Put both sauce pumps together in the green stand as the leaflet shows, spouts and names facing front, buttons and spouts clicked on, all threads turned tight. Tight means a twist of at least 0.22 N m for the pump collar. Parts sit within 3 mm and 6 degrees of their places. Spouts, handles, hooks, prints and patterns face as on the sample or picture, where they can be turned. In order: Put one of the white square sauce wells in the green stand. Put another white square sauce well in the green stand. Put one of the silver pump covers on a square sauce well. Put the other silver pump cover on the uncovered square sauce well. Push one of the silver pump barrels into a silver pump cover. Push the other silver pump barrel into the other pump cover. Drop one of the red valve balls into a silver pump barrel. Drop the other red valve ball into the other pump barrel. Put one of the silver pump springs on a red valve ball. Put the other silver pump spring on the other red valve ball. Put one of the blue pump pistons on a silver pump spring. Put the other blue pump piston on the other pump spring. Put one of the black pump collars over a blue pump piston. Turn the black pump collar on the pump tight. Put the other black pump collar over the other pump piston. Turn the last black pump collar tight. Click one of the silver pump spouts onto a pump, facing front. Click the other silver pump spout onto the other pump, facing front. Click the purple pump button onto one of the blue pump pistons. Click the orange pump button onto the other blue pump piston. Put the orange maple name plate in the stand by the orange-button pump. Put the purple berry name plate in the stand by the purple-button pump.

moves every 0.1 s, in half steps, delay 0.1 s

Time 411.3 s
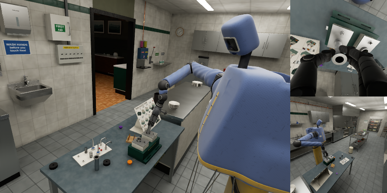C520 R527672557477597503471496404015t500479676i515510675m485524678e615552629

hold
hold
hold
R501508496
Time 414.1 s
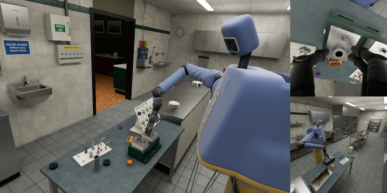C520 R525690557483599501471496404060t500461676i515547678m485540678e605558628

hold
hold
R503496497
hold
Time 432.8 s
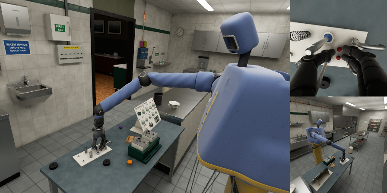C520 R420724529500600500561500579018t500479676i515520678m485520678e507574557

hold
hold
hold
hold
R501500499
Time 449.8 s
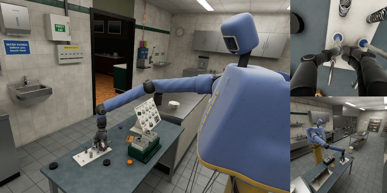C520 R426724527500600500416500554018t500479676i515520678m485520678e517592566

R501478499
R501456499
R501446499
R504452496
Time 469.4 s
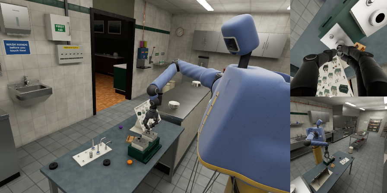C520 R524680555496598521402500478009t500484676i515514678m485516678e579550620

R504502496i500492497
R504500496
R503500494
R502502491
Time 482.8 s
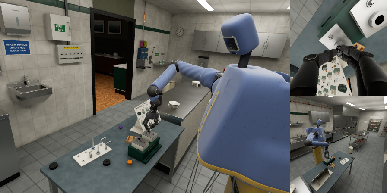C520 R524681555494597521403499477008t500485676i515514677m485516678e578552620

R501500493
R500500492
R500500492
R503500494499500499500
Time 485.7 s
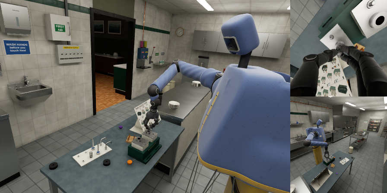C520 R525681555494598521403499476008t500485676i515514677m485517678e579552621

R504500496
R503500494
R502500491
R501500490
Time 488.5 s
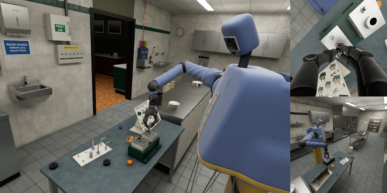C520 R524679558496600499403496476008t500485676i515514678m485516677e599552627

R504504487523500513500
R501504484525500509500
R501504487522500506500
R502502491
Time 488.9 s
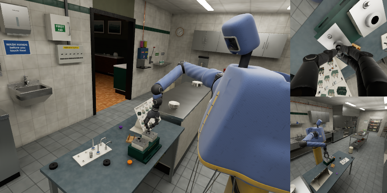C520 R524681556485598514404489474008t500485676i515514678m485516677e593554625

R504500496
R506500497
R503502497
R501502496
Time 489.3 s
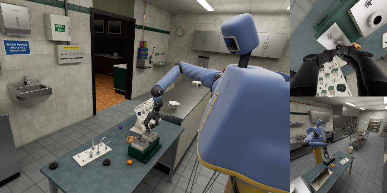C520 R525682555484597519404489474008t500485676i515514678m485516677e588555624

R501500493
R502500491
R502500491
R503500494
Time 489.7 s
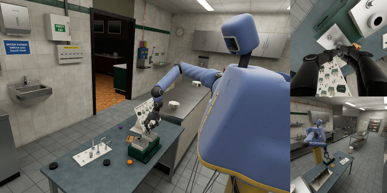C520 R525682555484597519404489474008t500485676i515514678m485516677e587555623

hold
R501500499494500497500
R500500503486500495500
R499500507480500495500
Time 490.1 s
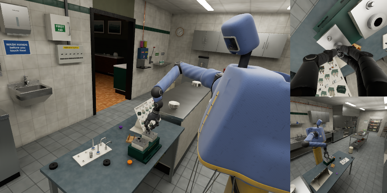C520 R525683555484597518404489474008t500485676i515514678m485516677e588555624

R499500510477500496500e578504521
R499500510476500494500e574504516
R496500510477500496500e566506514
R497500506486500498500e543504509
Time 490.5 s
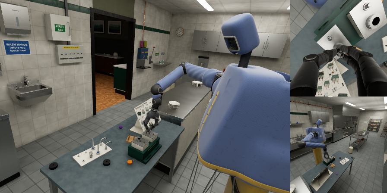C520 R524684556488599503404489475008t500485676i515514678m485516677e601556627

hold
hold
hold
R501504499
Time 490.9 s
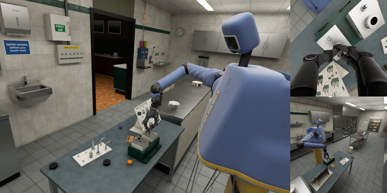C520 R524684557489599497404489476008t500485676i515514678m485516677e605556628

R501510499
R503512497
R503510497
hold
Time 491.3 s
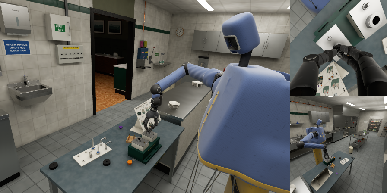C520 R524686558489599497404489476008t500485676i515514678m485516677e605557628

hold
hold
Rt500506498i500496498m500493497
R501494496t500501500i500499500m500499500
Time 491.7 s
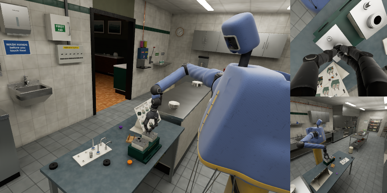C520 R524687558489599497404489476008t500485676i515514678m485516677e605558628

Rt500499500i500502500m500501500
Rt500498499i500503500m500503500
Rt500497499i500504500m500503500
R501496499t500492500i500510500m500508500
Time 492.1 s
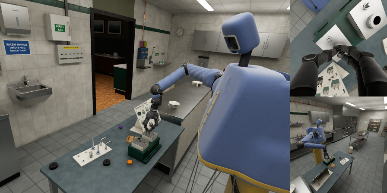C520 R524687557489599497404489476014t500482676i515516678m485519678e605558628

Rt500492500m500508500
Rm500504500
hold
hold
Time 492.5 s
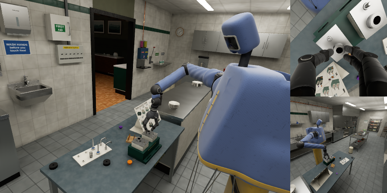C520 R524686558489599497404489476029t500474676i515525678m485526678e605558628

R500478497
R494460495501500499500
R471452482
R443460468e433476485
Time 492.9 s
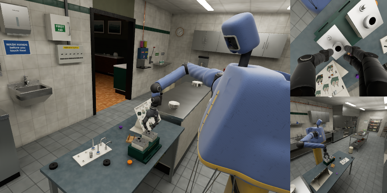C520 R523681557490599497404489476030t500473676i515525678m485526678e606556628

R417476458503500497500e402482477
R404496454e385494466
R403506453500500497500e390498463
R404506451500500497500
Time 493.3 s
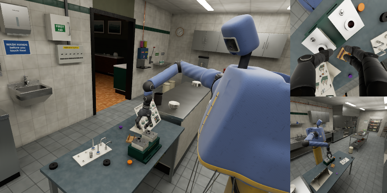C520 R505678549491600498403491476030t500473676i515525678m485526678e586553623

R407508451
R405508450
R404506451500500500500e407506448
R404506451501500499500e406504443
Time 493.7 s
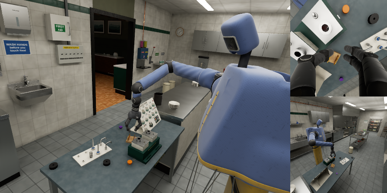C520 R485681539493600498403493476030t500473676i515525678m485526678e563553613

R404506451e411508441
R402506450e418512439
R401504451500500500500e417508436
R407512451501500499500
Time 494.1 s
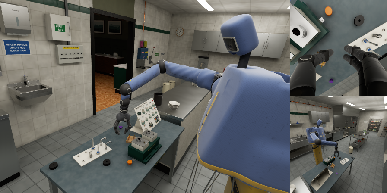C520 R464683529495600498403495476030t500473676i515525678m485526678e543553600

R401502451
R407510451
R404506451500500500500e428514424
R404508451501500499500
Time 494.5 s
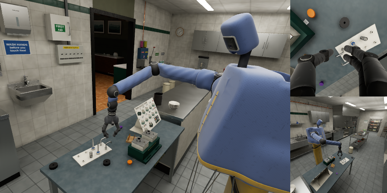C520 R443685520496600498403496476030t500473676i515525678m485526678e527556585

R404508451
R405512453
R413530456503500500500
R422548462e445540399
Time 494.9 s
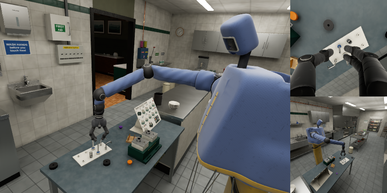C520 R422688510498600499403498476030t500473676i515525678m485526678e512560567

R445568469500500500500e456552415
R467576483500500500500
R488570492
R499544499501500501500
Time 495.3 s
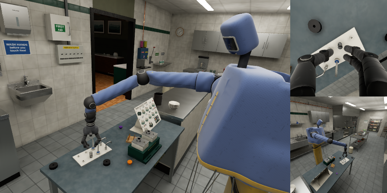C520 R412702505500600499403500476030t500473676i515525678m485526678e502569549

R503520500
hold
R503498497
hold
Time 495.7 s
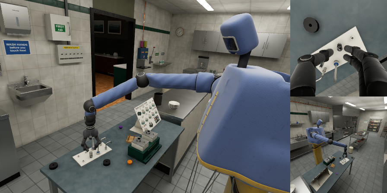C520 R411706505500600499403500476030t500473676i515525678m485526678e502573546

hold
hold
R501498499
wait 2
R503512497
R503526497
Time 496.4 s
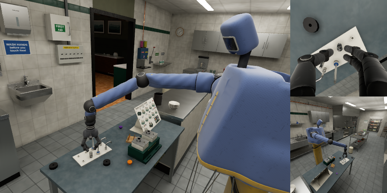C520 R411707505500600499403500476030t500473676i515525678m485526678e502574547

R503536497
R501534499
R504528498
R504520498
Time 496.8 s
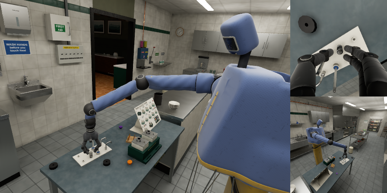C520 R411714505500600499403500476030t500473676i515525678m485526678e502579544

R503508497
hold
hold
hold
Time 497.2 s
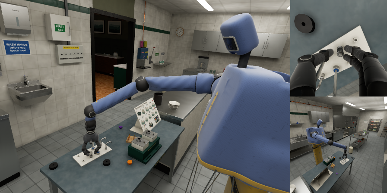C520 R412717505500600499403500476030t500473676i515525678m485526678e502581544

Rt500503500i500497500m500496500
Ri500496500
Rt500503500i500496500m500495500
Rt500503500i500496500m500495500
Rt500503500i500496500m500495500
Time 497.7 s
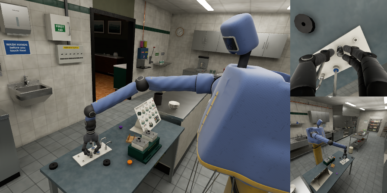C520 R412717505500600499403500476022t500477676i515522678m485521678e502581544

Rt500503501i500496500m500495500
Rt500503501i500496500m500495500
Rt500504500i500496500m500495500
Rt500505500i500496500m500495500
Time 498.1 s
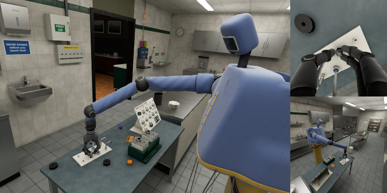C520 R412717505500600499403500476014t500480677i515517678m485516678e502581544

Rt500501500i500501500m500499500
Rt500506498i500497499m500496498
Rt500511495i500492497m500491496
Rt500514494i500489496m500488495
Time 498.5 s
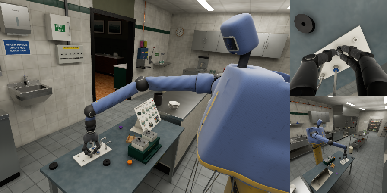C520 R412717505500600499403500476011t500482677i515516678m485515678e502581544

hold
Rt500513495i500489496
hold
hold
R501482499e491490489
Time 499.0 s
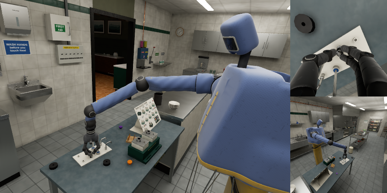C520 R412717505500600499403500476009t500483676i515516678m485514678e502581544

R503466497
R506452497503500500500
R518452498
R546450493
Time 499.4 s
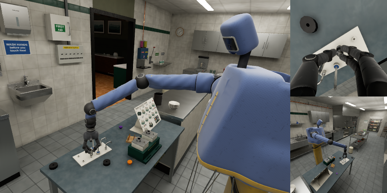C520 R412710505500600500403500476008t500483676i515516678m485513678e502576545

R577456489
R596458487e535470569
R603462488e535474566
R606462487e537476563
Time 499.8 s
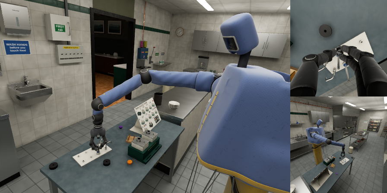C520 R428701503499600501403499476008t500483676i515516678m485513678e507569559

R607466489e537486560
R603460493e540480557
R608466500i500488495e543486560
R604458510500502497500e546478560
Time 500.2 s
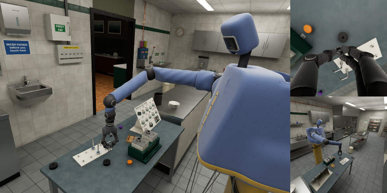C520 R450693502499600501403499476008t500483676i515516678m485513678e516564572

R606466520e550484561
R598458529
R598464535
R594464542
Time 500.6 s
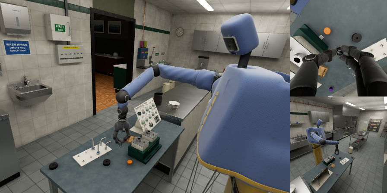C520 R471686507499600501403499477008t500483676i515515678m485513678e527558586

R592464550e573476566
R589464553500502497500e577476564
R588464555e581478562
R585468552e582482558
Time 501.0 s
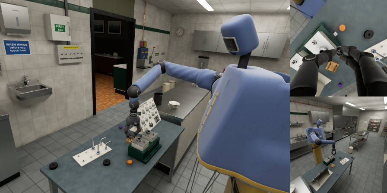C520 R490678518499600500403499477008t500483676i515515678m485513678e542553600

R575478546e578488554
R551500530e550506531
R523518513e521514513
R507522501e507516507
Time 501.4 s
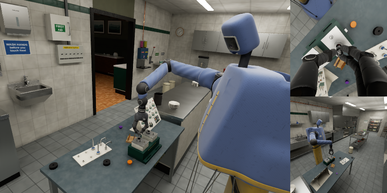C520 R504676526500600500403500477008t500483676i515515678m485513678e557551610

hold
hold
hold
hold
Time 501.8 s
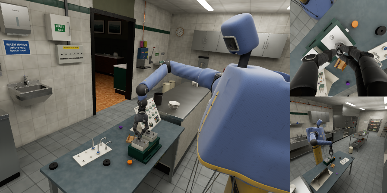C520 R504678527500600500403500477008t500483676i515515678m485513678e557553610

hold
R501500493511500502500
R499502489522500506500e440476459
R499504480527500508500e413454435
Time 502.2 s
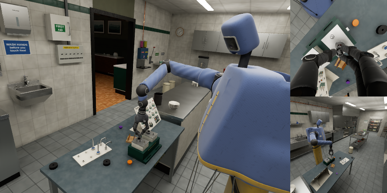C520 R504679526499600505403500477008t500483676i515515678m485513678e555552609

R502504480529500507500e408446428
R505502486523500504500e427460437
R504500493e460472461
R504504498504500501500e485490484
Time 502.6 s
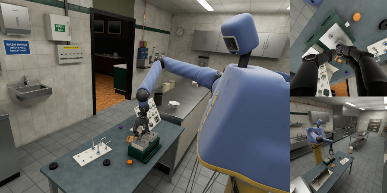C520 R504680524495597522403500478008t500483676i515515678m485513678e537542595

R503502500
R503502497
R501500493
R501500490
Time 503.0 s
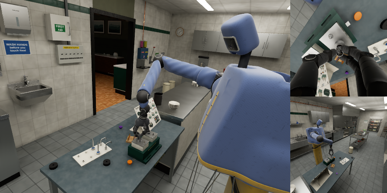C520 R504681524494597522403499478008t500483676i515515678m485513678e535541592

R502500491
R504500493
hold
R500500500493500499500
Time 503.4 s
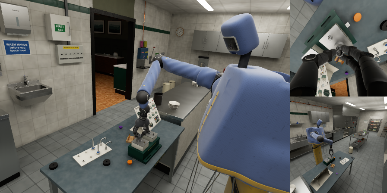C520 R504681523494597523403499478008t500483676i515515678m485513677e534542591

R499500504484500497500
R499500510478500494500e577528570
R499500513477500496500e583532569
R498502514477500496500
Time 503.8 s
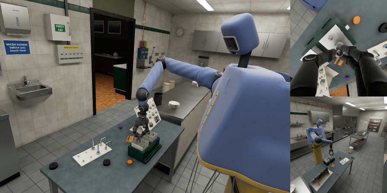C520 R504682525497599512403500478008t500483676i515515678m485513677e542544599

R498502511477500496500
hold
R500498500
hold
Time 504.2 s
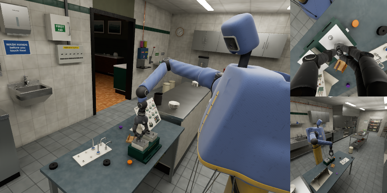C520 R503683527500600499403499478008t500483676i515515678m485513677e555548608

hold
R503506497
R503514497
R503518497499500499500
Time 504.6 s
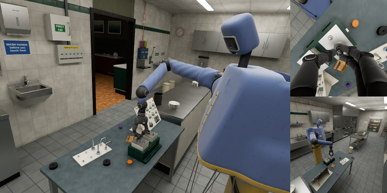C520 R503684527500600500403499478008t500483676i515515678m485513677e555548608

R500514497
R500506497
R501500496
hold
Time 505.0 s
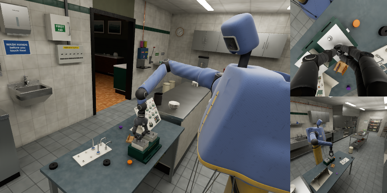C520 R503687527500600499403500478008t500483676i515515678m485513677e555551608

hold
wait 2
Rt500506498i500493498m500495499
R501496499t500499500i500499500m500499500
Rt500499500i500501500m500501500
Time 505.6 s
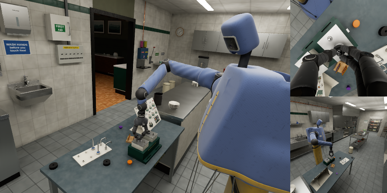C520 R503687527500600499403500478009t500483676i515515678m485513678e554551608

R501494496t500498500i500503500m500503500
Rt500497500i500504500m500504500
Rt500492500i500508500m500511500
Ri500507500
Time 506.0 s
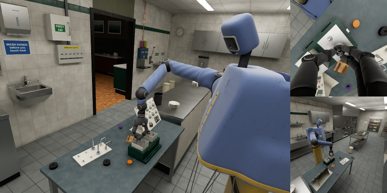C520 R503686526500600499403500478015t500480677i515519678m485516678e555551608

hold
hold
hold
R501478499t500504500i500496500m500496500
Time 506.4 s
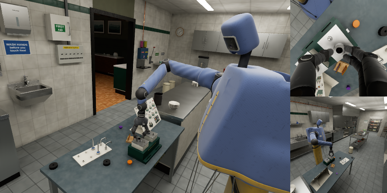C520 R503686526500600499403500478030t500473677i515525678m485525678e554551608

R494460497501500501500t500509497i500493498m500493498
R469454499t500503500i500497500m500497500e491470489
R439462499t500509497i500493498m500493498
R414480500501500499500t500517493i500487495m500487495
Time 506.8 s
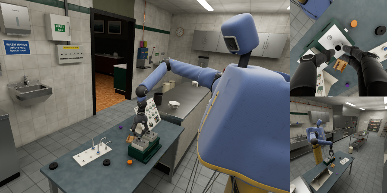C520 R501680527499600499403499478019t500479675i515521677m485520677e554547608

R400500501t500497501i500502501m500502501
R395512503e446508462
R395512503i500508503e447506460
R397510501e447508457
